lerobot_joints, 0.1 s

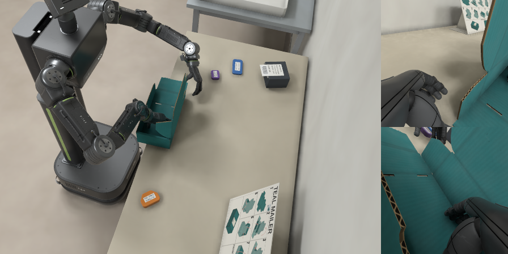R joints 60 31 -104 113 16 -59 74, 412 -1 813, 2 1 -100, 85 52 2, 81, tips 13 -8 103, 18 88 105, 3 89 105, -11 90 102, -24 88 86. L joints 15 46 -24 87 92 -57 -3, 483 229 845, -27 -62 -74, -95 31 9, 57, tips 13 -4 105, 18 -74 106, 3 -74 105, -11 -75 102, -23 -76 91. Torso joints 763. Base. Camera 794 -928 2373, -13 52 -84, 95 32 6
{"right_j1.pos": 60.0, "right_j2.pos": 30.6, "right_j3.pos": -103.8, "right_j4.pos": 112.6, "right_j5.pos": 15.7, "right_j6.pos": -59.2, "right_j7.pos": 73.8, "right_grip.pos": 100, "right_thumb_x.pos": 12.8, "right_thumb_y.pos": -7.8, "right_thumb_z.pos": 103.3, "right_index_x.pos": 17.8, "right_index_y.pos": 88.3, "right_index_z.pos": 104.5, "right_middle_x.pos": 3.4, "right_middle_y.pos": 89.4, "right_middle_z.pos": 105.2, "right_ring_x.pos": -10.6, "right_ring_y.pos": 90.0, "right_ring_z.pos": 102.3, "right_little_x.pos": -23.7, "right_little_y.pos": 87.8, "right_little_z.pos": 85.8, "left_j1.pos": 15.3, "left_j2.pos": 46.1, "left_j3.pos": -23.7, "left_j4.pos": 86.8, "left_j5.pos": 91.8, "left_j6.pos": -56.5, "left_j7.pos": -3.3, "left_grip.pos": 71, "left_thumb_x.pos": 12.8, "left_thumb_y.pos": -4.2, "left_thumb_z.pos": 104.7, "left_index_x.pos": 18.1, "left_index_y.pos": -74.1, "left_index_z.pos": 105.7, "left_middle_x.pos": 3.3, "left_middle_y.pos": -74.3, "left_middle_z.pos": 105.1, "left_ring_x.pos": -10.7, "left_ring_y.pos": -74.7, "left_ring_z.pos": 102.2, "left_little_x.pos": -23.2, "left_little_y.pos": -76.3, "left_little_z.pos": 91.3, "t1.pos": 763.3, "forward.pos": 0.0, "left.pos": 0.0, "turn_left.pos": 0.0}

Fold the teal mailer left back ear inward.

{"right_j1.pos": 60.1, "right_j2.pos": 30.2, "right_j3.pos": -104.1, "right_j4.pos": 111.5, "right_j5.pos": 17.2, "right_j6.pos": -58.5, "right_j7.pos": 73.0, "right_grip.pos": 86, "right_thumb_x.pos": 11.7, "right_thumb_y.pos": -6.0, "right_thumb_z.pos": 103.7, "right_index_x.pos": 17.8, "right_index_y.pos": 89.2, "right_index_z.pos": 104.5, "right_middle_x.pos": 5.4, "right_middle_y.pos": 83.0, "right_middle_z.pos": 107.1, "right_ring_x.pos": -10.6, "right_ring_y.pos": 90.5, "right_ring_z.pos": 102.3, "right_little_x.pos": -23.7, "right_little_y.pos": 87.9, "right_little_z.pos": 85.9, "left_j1.pos": 14.2, "left_j2.pos": 44.7, "left_j3.pos": -25.5, "left_j4.pos": 88.6, "left_j5.pos": 89.1, "left_j6.pos": -54.8, "left_j7.pos": -2.7, "left_grip.pos": 71, "left_thumb_x.pos": 12.8, "left_thumb_y.pos": -4.2, "left_thumb_z.pos": 104.7, "left_index_x.pos": 18.0, "left_index_y.pos": -74.3, "left_index_z.pos": 105.7, "left_middle_x.pos": 3.3, "left_middle_y.pos": -74.5, "left_middle_z.pos": 105.1, "left_ring_x.pos": -10.6, "left_ring_y.pos": -74.9, "left_ring_z.pos": 102.2, "left_little_x.pos": -23.2, "left_little_y.pos": -76.3, "left_little_z.pos": 91.3, "t1.pos": 762.8, "forward.pos": 0.0, "left.pos": 0.0, "turn_left.pos": 0.0}
